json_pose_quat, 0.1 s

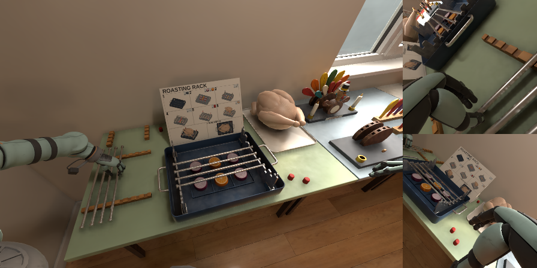R 441 -366 252, -5 19 -98, 77 64 9, 80, tips 12 -7 104, 17 85 105, 3 85 106. L 400 506 43, -9 14 -99, -49 86 17, 17, tips 13 -24 105, 18 -54 105, 4 -54 105. Base. Head 16 37. Camera 136 25 627, 70 22 -68, 27 -96 -3
{"right": {"position": [0.441, -0.366, 0.252], "rotation": [0.061, -0.419, -0.903, -0.076], "gripper": 0.080, "thumb": [0.012, -0.007, 0.104], "index": [0.017, 0.085, 0.105], "middle": [0.003, 0.085, 0.106]}, "left": {"position": [0.400, 0.506, 0.043], "rotation": [0.023, 0.256, -0.963, -0.081], "gripper": 0.017, "thumb": [0.013, -0.024, 0.105], "index": [0.018, -0.054, 0.105], "middle": [0.004, -0.054, 0.105]}, "base": [0.000, 0.000, 0.000], "head": [0.276, 0.643]}

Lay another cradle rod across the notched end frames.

{"right": {"thumb": [0.012, -0.007, 0.105]}, "left": {"position": [0.399, 0.504, 0.043], "rotation": [0.022, 0.257, -0.963, -0.083], "gripper": 0.018}}
